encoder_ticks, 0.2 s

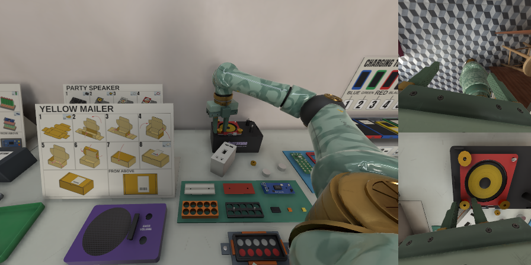R joints 102 75 -78 92 133 -124 90, 497 -479 934, 1 0 -100, -49 -87 0, 31. L joints 64 137 -55 135 139 -87 64, 239 479 958, 1 0 -100, 57 -82 1, 110. Torso joints 211. Base. Head -44 34. Camera 188 -61 1262, 60 -58 -56, -69 -72 0
3212,2900,1161,3098,3563,634,3076,31,2779,3604,1417,3589,3630,1057,2777,110,211,0,0,2048,1548,2435

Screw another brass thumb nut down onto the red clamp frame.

3183,2898,1197,3096,3564,622,2837,36,2779,3604,1417,3589,3629,1057,2777,110,211,0,0,2048,1549,2435
